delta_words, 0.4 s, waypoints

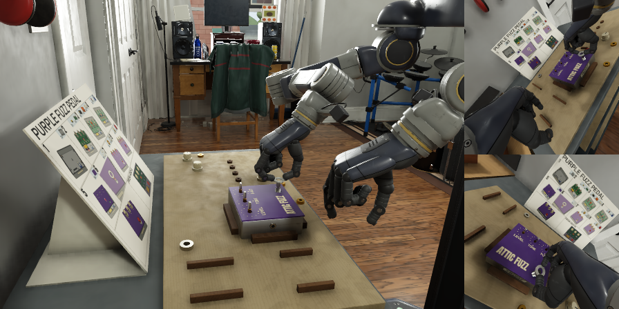R 104 324 723, 2 100 0, -98 2 -17, 9, tips 18 30 107, 18 63 108, 6 45 63, -10 42 56, -22 42 51. L 189 274 495, -2 100 1, 97 2 -25, 28, tips 15 -17 124, 15 -76 125, 6 -43 74, -10 -40 66, -21 -39 59. Base. Camera 405, 0 34 94, 100 -1 0

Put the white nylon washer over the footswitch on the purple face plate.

R down 5 away 1 close 9t500506497i501494497m500500500r500500500l500500500 L right 0 close 1t500499500m500500500r500500500l500500500 B500500500
